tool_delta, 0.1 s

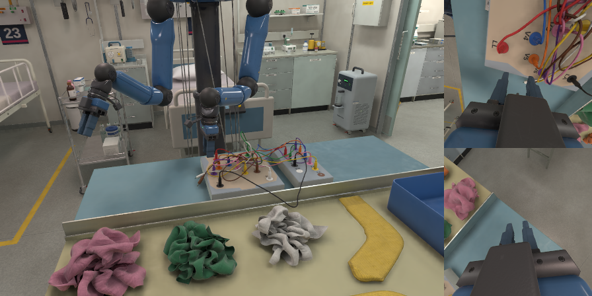R -496 376 972, -30 80 -52, -86 0 50, 21. L -73 520 1080, -7 100 -2, 32 1 -95, 40. Base. Camera 630, -1 42 91, 100 3 0

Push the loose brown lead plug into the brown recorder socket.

R500500500 L495508500500500500500 B500500500
